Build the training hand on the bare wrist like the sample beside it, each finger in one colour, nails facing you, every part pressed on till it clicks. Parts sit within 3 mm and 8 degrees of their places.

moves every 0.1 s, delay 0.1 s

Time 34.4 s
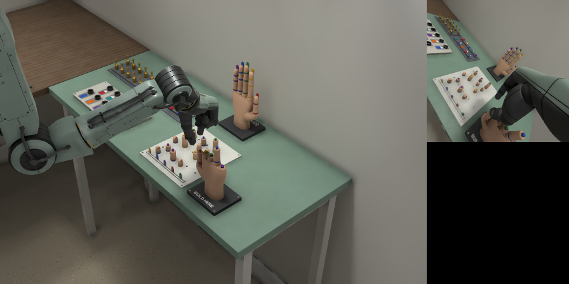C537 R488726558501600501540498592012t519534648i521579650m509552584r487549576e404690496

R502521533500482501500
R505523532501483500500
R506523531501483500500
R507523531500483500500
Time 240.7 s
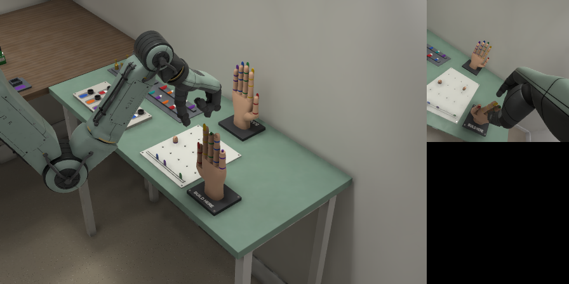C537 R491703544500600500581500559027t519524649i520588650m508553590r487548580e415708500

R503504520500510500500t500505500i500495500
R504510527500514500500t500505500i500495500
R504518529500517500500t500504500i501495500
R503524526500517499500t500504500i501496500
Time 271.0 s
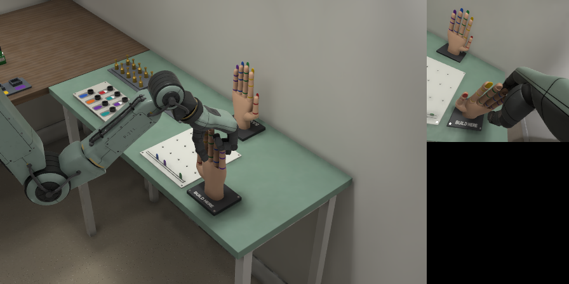C537 R503723533503600500592497540027t520524649i520588650m508553585r487549579e406712493

R499502500m500501508
R500495500m500500507
R500488500m500500507
R501480500m500499502
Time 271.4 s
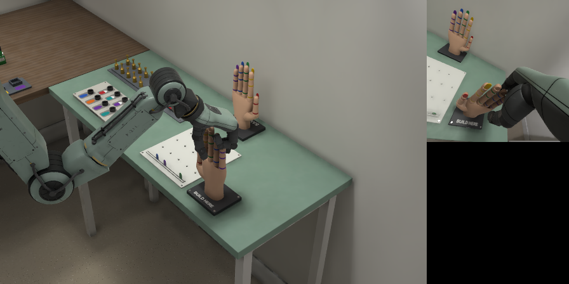C537 R502721533500600499592500540027t520524649i520588650m508553593r487549579e409711494

R500475500m500499498
R500478500
R500484501m500500497
R500491500m500500498
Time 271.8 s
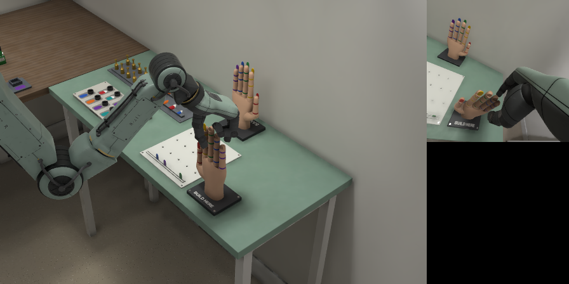C537 R502712533500600500592500540026t520524649i520588650m508552591r487549579e414709496

R500497500
hold
hold
hold
R499490501t500504500i500494500
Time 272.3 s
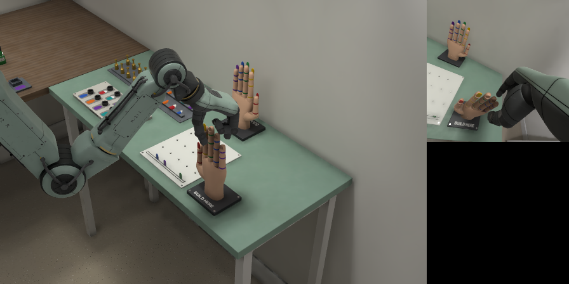C537 R502711533500600500592500540026t520524649i520588650m508552590r487549579e414709496

R497480504500499500500t500508500i501491500
R488477515497497499500t500510500i501489500
R478480526495495498500t500511500
R470491533493493497500t500504500i501493500
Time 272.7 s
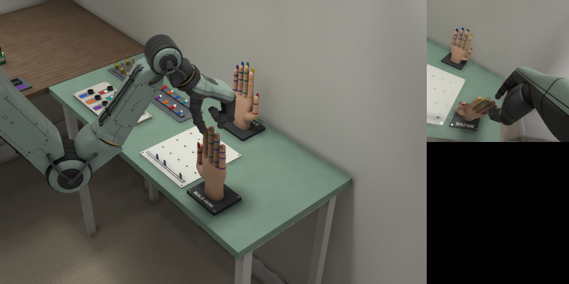C537 R499703537501600497590500543012t520533649i521578651m508552590r487549579e417707499

R465504535492492496500t500504500
R463515531492491495500t500502499i501496499
R465523525492492496500t500507498i501493498m500500497r500500498
R474529517495495497500t500502500i500501500m500501500r500500501
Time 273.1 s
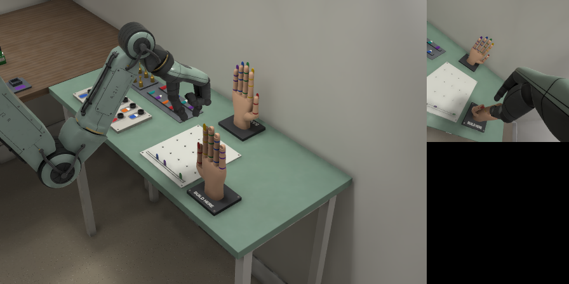C537 R482707552510598484584500554002t520540648i522570650m508552589r487549579e405711505

R485533510498497499500r500500501
R493536504m500500501
R497538502
R499538500
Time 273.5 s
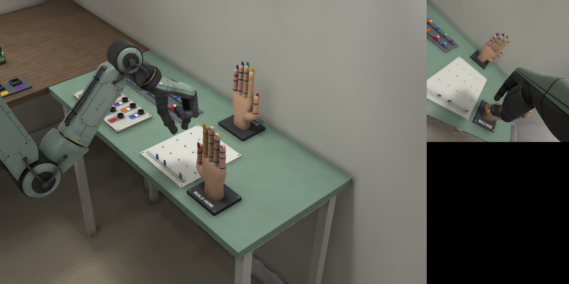C537 R478723555511598482582501557004t520540649i522573650m508553589r487549580e395714499

R499537500
R500537500
R500537500
R500537499
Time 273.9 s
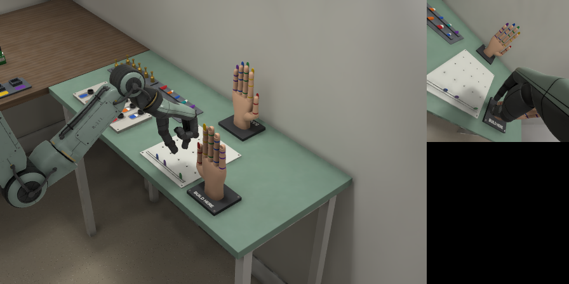C537 R478739555511598482582501557004t520540649i522573650m508553589r487549580e388716494

R500536499
R500530500
R500523500
R500512500
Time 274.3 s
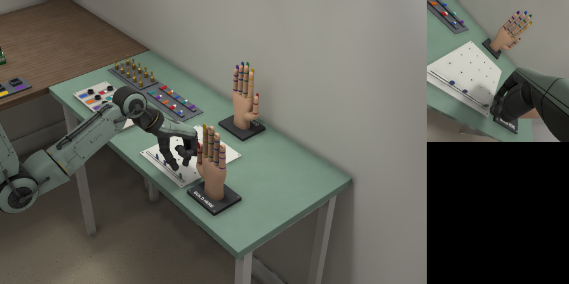C537 R478753555511598482582501557004t520540649i522573650m508553589r487549580e385717491

hold
hold
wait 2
R500505500
R500510500
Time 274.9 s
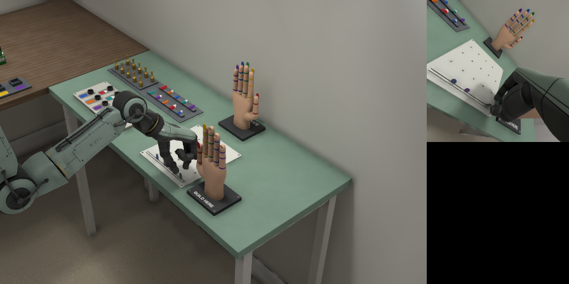C537 R478753555511598483582500557004t520540649i522573650m508553589r487549580e384717491

R500512500
R500510499
R500506499
R500504499
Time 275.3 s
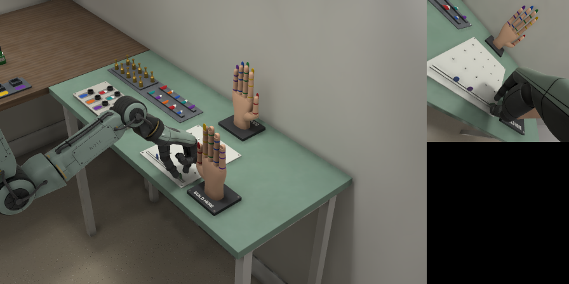C537 R478757555512598483582500557004t520540649i522573650m508553589r487548580e383717490

hold
hold
Rt500503500i500498500
Rt500506500i500495500
Ri500495500
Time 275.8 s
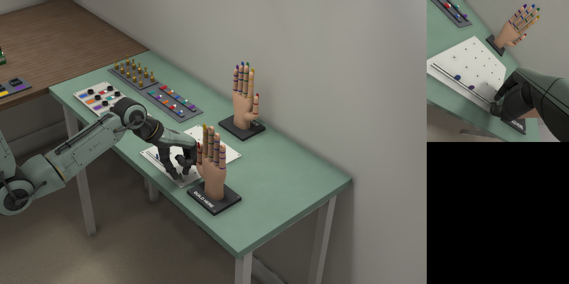C537 R477759555512598482582500557002t520541649i522572650m508553589r487548580e383717490

Rt500505500i501494500
Rt500505500i501494500
Rt500505500i501494500
Rt500503499i500496499r500500499
